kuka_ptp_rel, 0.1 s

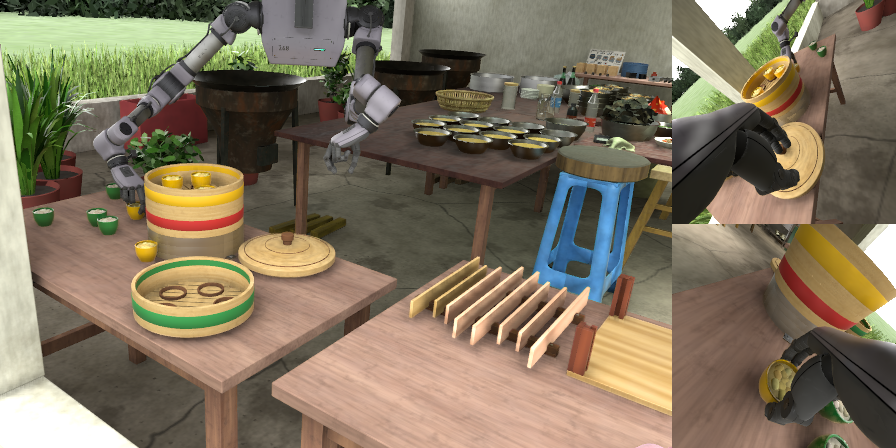R joints -2 45 69 85 -62 -80, 370 -515 45, 0 0 -100, 64 77 0, 53, tips 15 12 124, 23 80 125, 5 80 125, -11 40 63, -27 38 57. L joints 36 -5 82 36 -111 -72, 555 130 252, -1 0 -100, 0 100 0, 32, tips 15 -23 125, 23 -70 125, 5 -70 125, -11 -40 66, -27 -38 59. Torso joints 527. Base. Camera 2245 24 711, -94 5 -35, 4 100 5

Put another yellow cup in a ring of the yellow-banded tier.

R: PTP_REL {A1 -1.28, A2 1.73, A3 4.20, A4 0.12, A5 0.24, A6 3.82}
R: GRIP(38.1)
R: SET_thumb({thumb_x 0.1, thumb_y 1.5, thumb_z -0.2})
R: SET_index({index_x 0.0, index_y -1.4, index_z 0.1})
R: SET_middle({middle_x 0.0, middle_y -1.0, middle_z 0.0})
L: PTP_REL {A1 -0.01, A2 0.05, A3 0.03, A4 0.03, A5 -0.03, A6 0.00}
L: GRIP(31.9)
